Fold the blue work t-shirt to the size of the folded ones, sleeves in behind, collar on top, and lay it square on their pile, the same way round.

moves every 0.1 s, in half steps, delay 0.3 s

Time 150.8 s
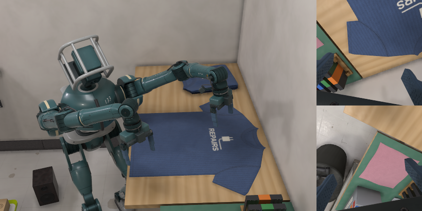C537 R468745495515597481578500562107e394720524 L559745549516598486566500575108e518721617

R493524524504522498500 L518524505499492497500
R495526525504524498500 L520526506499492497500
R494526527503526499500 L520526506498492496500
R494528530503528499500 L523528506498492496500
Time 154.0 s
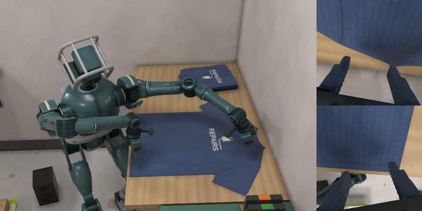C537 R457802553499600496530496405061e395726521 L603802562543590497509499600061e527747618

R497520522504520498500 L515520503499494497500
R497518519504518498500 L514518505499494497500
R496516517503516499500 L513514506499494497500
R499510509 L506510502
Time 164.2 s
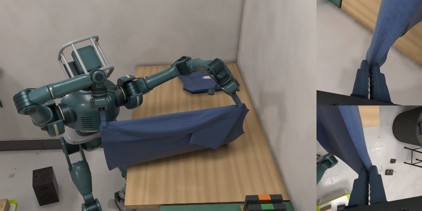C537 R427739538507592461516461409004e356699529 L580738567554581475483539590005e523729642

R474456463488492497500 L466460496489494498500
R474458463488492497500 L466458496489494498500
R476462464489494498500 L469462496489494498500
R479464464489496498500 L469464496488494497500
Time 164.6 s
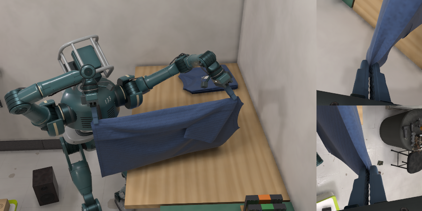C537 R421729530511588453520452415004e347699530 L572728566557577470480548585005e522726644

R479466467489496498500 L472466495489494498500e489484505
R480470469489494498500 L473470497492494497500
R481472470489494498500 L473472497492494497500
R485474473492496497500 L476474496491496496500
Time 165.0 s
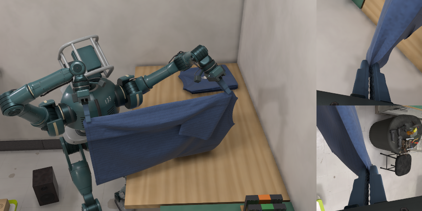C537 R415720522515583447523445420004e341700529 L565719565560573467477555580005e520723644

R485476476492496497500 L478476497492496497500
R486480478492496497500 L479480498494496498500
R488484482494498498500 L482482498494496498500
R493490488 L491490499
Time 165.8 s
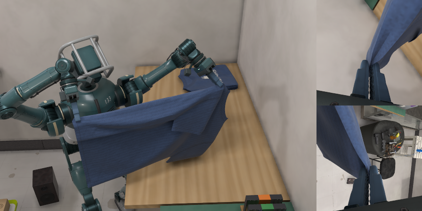C537 R409710511521577439525436428004e333703528 L555709564565567464474564572005e517719644

hold
hold
R500498500500498500500 B500499505
B501498514
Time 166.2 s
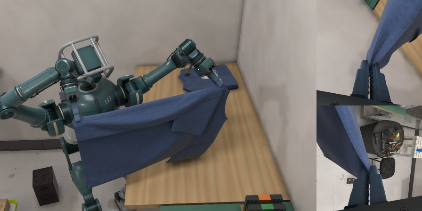C537 R409710511521577439525436428004e333703528 L555709564565567464474564572005e517719644

B501497523
B501495532
B502493541
B503492548
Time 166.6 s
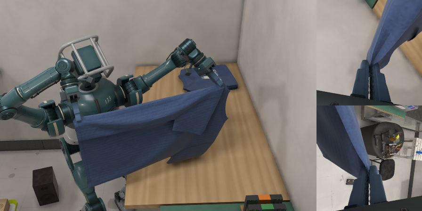C537 R410710511523577440527436428004e335703526 L556710567565567465473564572005e517719646

B503492554
B503491561
R499500502 B503490567
B504489572
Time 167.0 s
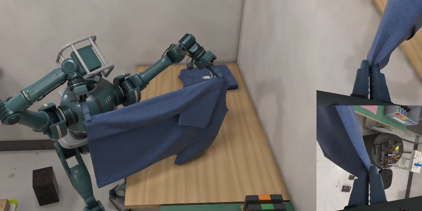C537 R421710512530577443536436432004e344703517 L559709584569567473465564568005e510719658

B504489575
B504488578
B504488579
B505488581
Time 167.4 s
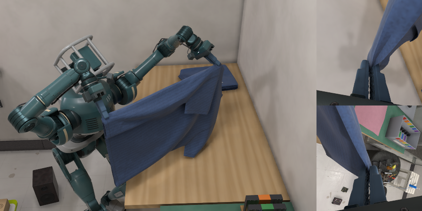C537 R438710515540577450548436441004e362703505 L559709614573567487452564560005e497719676

B505488580
B504488578
B504488577
B504489573
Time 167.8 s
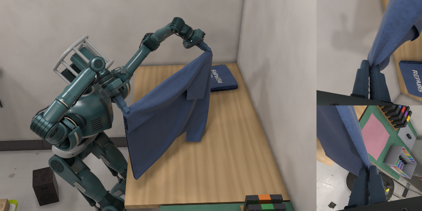C537 R458710524551577461561436454004e387703496 L551709649574567505439564546005e476719695

B504490568
B503491562
B503491556
B502492551
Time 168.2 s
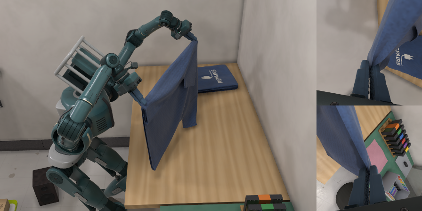C537 R475710537559577474570436470004e411703493 L536709680571567522430564531005e452719707

B502493543
B502495533
B501496524
B500498516
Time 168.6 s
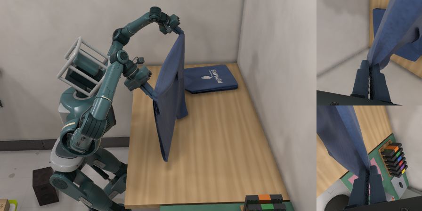C537 R485710549562577485575436483004e430703494 L520710700566567534425564518005e432719712

B500499508
hold
hold
hold
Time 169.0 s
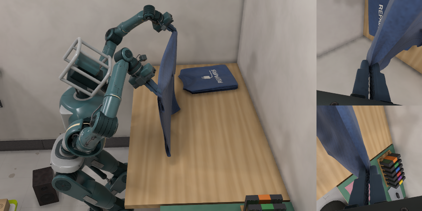C537 R489710555563577490576436489004e439703496 L511710709563567540424564512005e423719713

hold
hold
hold
R500498500 L500498500
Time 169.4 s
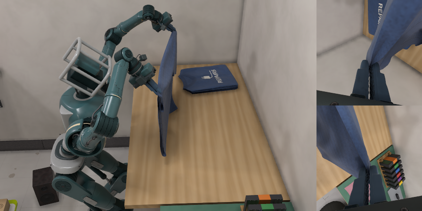C537 R489710555564577491576436489004e439703496 L511710709563567540424564511005e423719713

R500492500e500492500 L500492500e500492500
R500480500e500480500 L500480500e500480500
R498468499e500468500 L500468500e500468500
R498458499e500460500 L500458500e500460500
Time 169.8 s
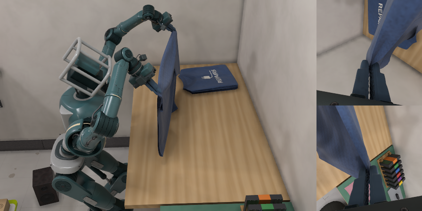C537 R489710555564577491576436489004e439703496 L511709709563567540424564511005e423719713

R500450500e499454502 L500450500e502454497
R500448500e499454504 L500448500e502452497
R500456500e499458502 L500454500e498456499
R500460500e500460500 L497460501e499460502
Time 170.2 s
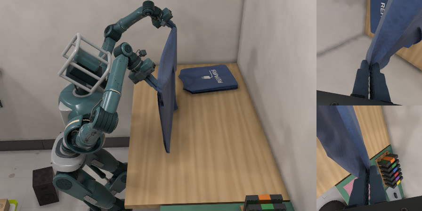C537 R489703555564577491576436489004e439697496 L511703709563567540424564511005e423712713

R500460500e500460500 L499462502e499462502
R500460500e500460500 L500460500e500460500
R500460500e500460500 L500458500e501458498
R498458499e500460500 L500458500e500460500
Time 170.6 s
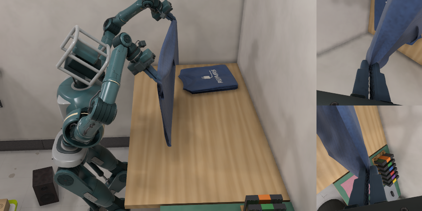C537 R489693555564577491576436489004e439687497 L511692709563567540424564511005e423702712

R498458499e500460500 L500460500e500460500
R500462500e500460500 L500462500e500460500
R501462498e500460500 L500460500e500460500
R500462500e500460500 L500460500e500460500
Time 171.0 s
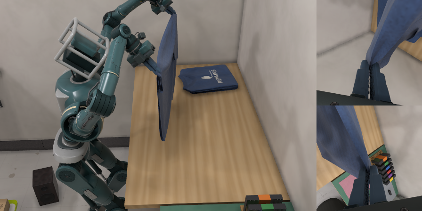C537 R489684555564577491576436489004e439678497 L511683709563567540424564511005e423693712

R500462500e500460500 L500462500e499462502
R500462500e501460498 L500462500e499462502
R500466500e501462496 L499468502e498464503
R500476500e501470496 L500478500e497472505
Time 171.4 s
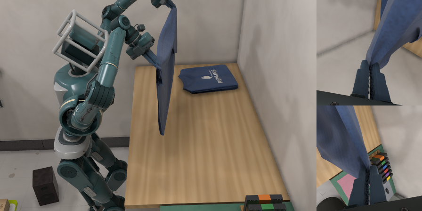C537 R489675555564577491576436489004e439669497 L511674709562567540424564511005e423684712

Re499484497 L500488500
hold
hold
hold
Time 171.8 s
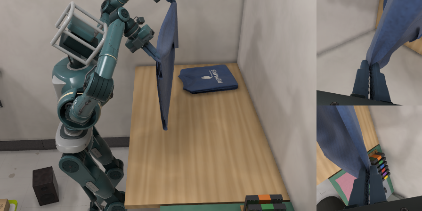C537 R489668555564577491576436489004e439661496 L511667709563567540424564511005e423677713

hold
hold
hold
hold
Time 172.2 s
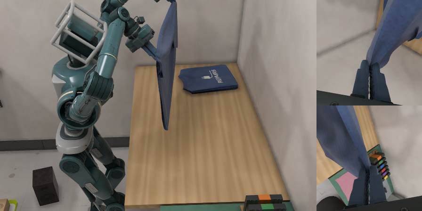C537 R489668555564577491576436489004e439661496 L511667709562567540424564511005e423676713

hold
hold
hold
hold
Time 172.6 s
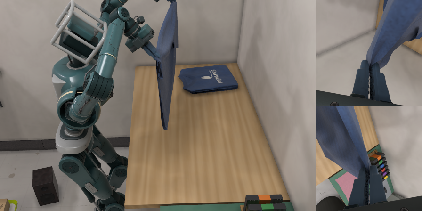C537 R489668555564577491576436489004e439661496 L511667709562567540424564511005e423676713

hold
hold
hold
hold
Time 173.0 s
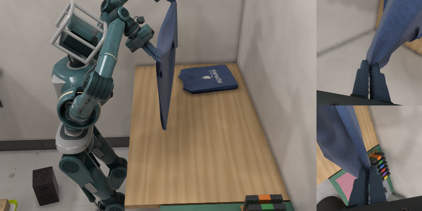C537 R489668555564577491576436489004e439661496 L511667709563567540424564511005e423676713

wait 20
R505498496 L504500498
R513498492499500497500 L509500494499498497500
R521500487501498496500 L515500488498498496500
R527500485501498496500 L520500485499498494500
R536500479499498494500 L524500482499498494500
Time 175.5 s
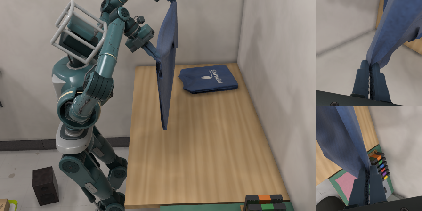C537 R489668555564577491576436489004e439661496 L511667709563567540424564511005e423676713

R545500477499498494500 L530500481499498494500
R551500474497498493500 L536500476500496493500
R556502470498498492500 L540502474498496492500
R560504468499496490500 L545502473498496492500
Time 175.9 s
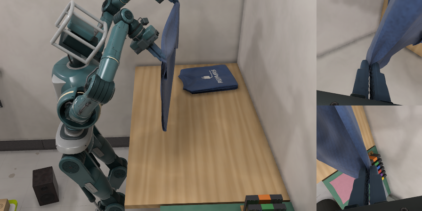C537 R496668552566574492574433490004e440663494 L515667706564565540426567510005e425675711

R566504467499496490500 L549502470499496490500
R571506466499496490500 L550506469499496490500
R576506467499496490500e509520490 L555508469499496490500
R578508466498496489500e512518493 L557508469499496487500
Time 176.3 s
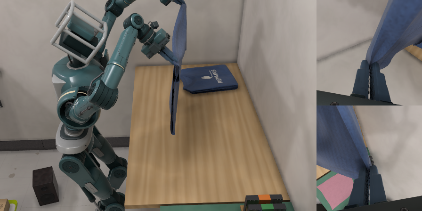C537 R508668546571570492570429492004e443667491 L524668700567562541430571507005e431673707

R580508464498496489500e516520494 L559510470499496487500
R583510467501496488500 L561512471499496490500
R584512468501496488500 L563512470499496490500
R583514469499496490500 L562512472499496490500
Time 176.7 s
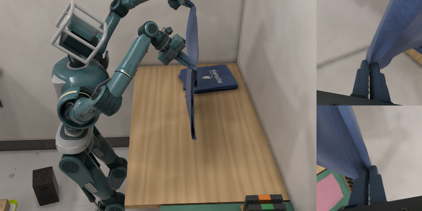C537 R525670538576565494565424495004e446672489 L536669693570557543435576505005e438672701

R582514471499496490500 L562514472499496490500
R580516474499496490500 L562514476499496490500
R578518478499498490500 L561518478499498490500
R577520479498498492500 L559522480501498491500
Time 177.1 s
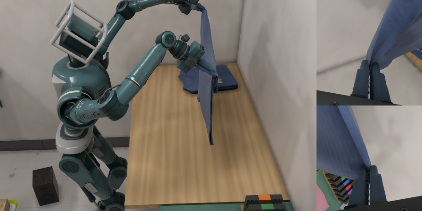C537 R543673531580559496559419497004e451677489 L550672687573552545441580503005e448672693

R574522480500496493500 L557524480500496493500
R570526482500496493500 L556524482500496493500
R564526483500498493500 L552524484500498493500
R557524488500498493500 L545524487500498493500
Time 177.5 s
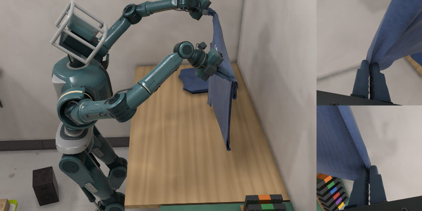C537 R561677526584554498554416499004e458681493 L564676682575547547446584502005e457675684

R553524490 L540524491500498493500
R546522490501500496500 L537522491
R540520491501498496500 L534520492501498496500
R534516492501498496500 L529514493
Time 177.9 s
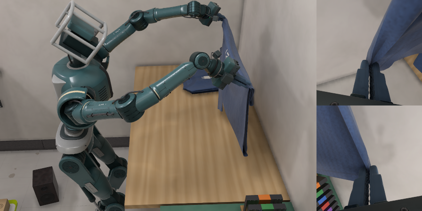C537 R575682522587550500550413500004e464686498 L576682678576544548450586500005e465680674

R528514495 L522512496
R520508499499500497500 L517510497499500497500
R514506497 L511506498
hold
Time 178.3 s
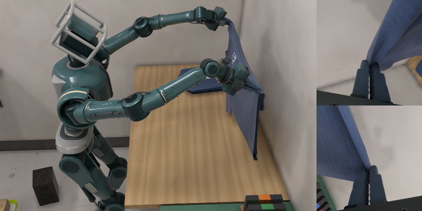C537 R585687520588548501548412500004e469689503 L583687677576542549452588500005e470685665

R501500498
hold
hold
hold
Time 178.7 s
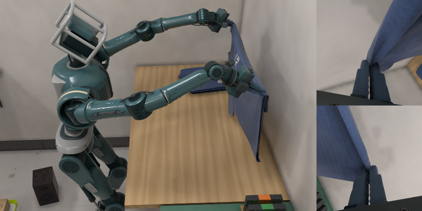C537 R588689520588547501547412501004e471691506 L586689676577541549453588500005e472687661

hold
hold
hold
hold
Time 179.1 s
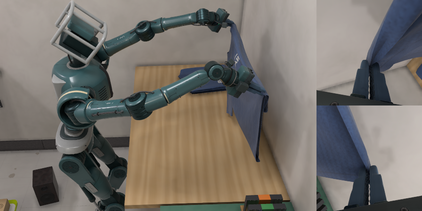C537 R588689520588547501547412501004e471691506 L586689676577541549453588500005e472687661

hold
hold
hold
hold
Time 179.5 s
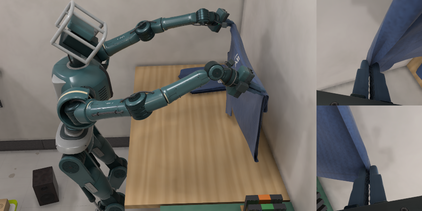C537 R588689520588547501547412501004e471691506 L586689676577541549453588500005e472687661

hold
hold
hold
hold
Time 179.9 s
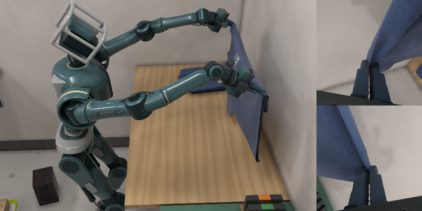C537 R588689520588547501547412501004e471691506 L586689676577541549453588500005e472687661

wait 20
R491516499 L493516500500498500500
R484530499 L484532502
R477538499501500503500 L477538502499500502500
R470540502501500506500e475504459 L470538502499500504500
R460542499501500506500 L460542502498500506500e476484554
R452538499499500504500 L453540502498500506500
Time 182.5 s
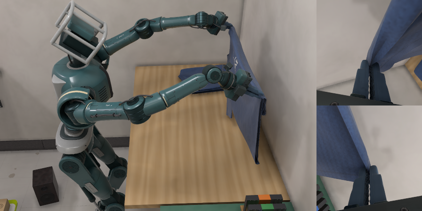C537 R586693519588547501547412501004e470692502 L584693676577541550453588500005e471687667

R446538497498500506500 L446542502500500507500
R441542499499500509500 L441546501500500507500
R440546500501500510500 L441548501500500507500
R438552499501500510500 L440550500499498509500
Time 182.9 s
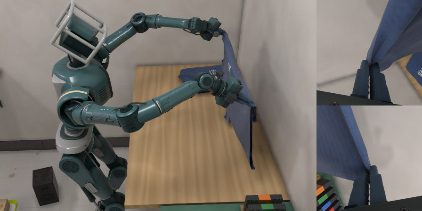C537 R577702519586550501550414501004e464693492 L574702676575544549449586500005e465684679

R438552499501500510500 L438552499501498510500
R436554498501500510500 L437554501501500510500
R436554498501500510500 L436556502499500512500
R438552499501500510500 L437552501499498512500
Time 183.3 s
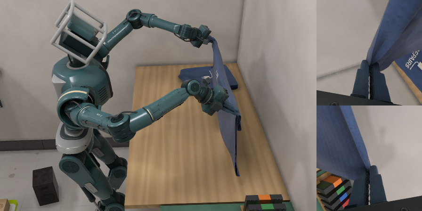C537 R563713519583556500556417501004e456696482 L561712676572549549444583499005e459683690

R438554499499500512500 L438552499499498512500
R438554499499498512500 L440552500499500512500e480502523
R441552499499500512500 L441552501499500512500
R442548500501500510500e471508483 L444550501501498510500
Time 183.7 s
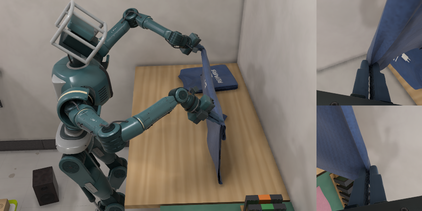C537 R549725519579562501562421500004e448700474 L547724676568554549438578500005e454685698

R448544501501500510500 L448546501501498510500
R451542498501500510500 L451544501501500510500
R455540499499500509500 L456538501499500509500
R460536499499500509500 L460536499499500509500
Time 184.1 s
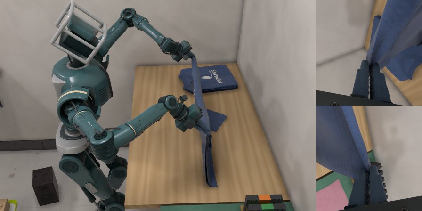C537 R536736519573568501568427501004e441704469 L534735676564559549432573500005e450686703

R464532500500500507500 L464532500499498509500e495516514
R471526500500500507500 L471526500500498507500e498524513
R483514500 L483514500e499518509
L494506501
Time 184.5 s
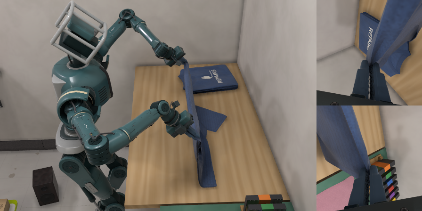C537 R527744519569572501572431501004e436707466 L525744676560563549428569499005e447689706

R501500498
hold
hold
hold
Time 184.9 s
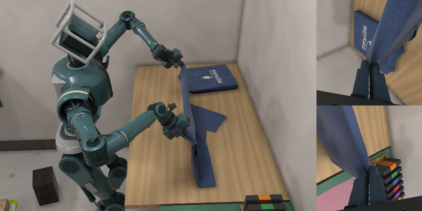C537 R524747519567574501574433501004e434708465 L522747676558565549426567499005e447692708

hold
hold
hold
hold
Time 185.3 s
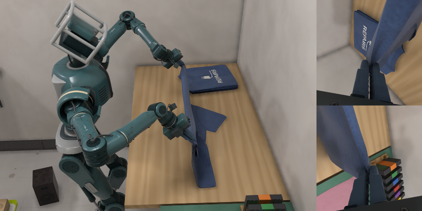C537 R524747519567574501574433501004e435708465 L522747676558565549426567499005e447692708

hold
hold
hold
hold
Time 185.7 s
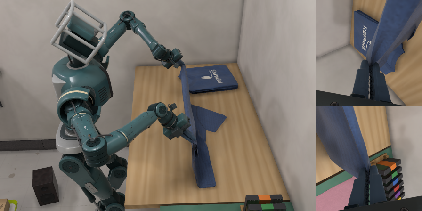C537 R524747519567574501574433501004e435708465 L522747676558565549426567499005e447692708

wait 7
Re503518499
Re504532498
Re504536498
R500500500e504532498
Re504526501
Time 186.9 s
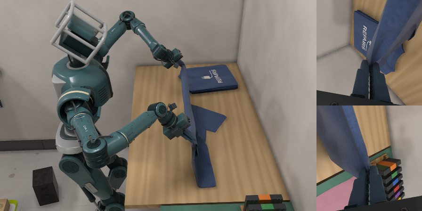C537 R524747519567574501574433501004e435709465 L522747676558565549426567499005e447692708

Re503526502 Le499504502
Re503530502 Le500502500
Re502528501
Re503532502
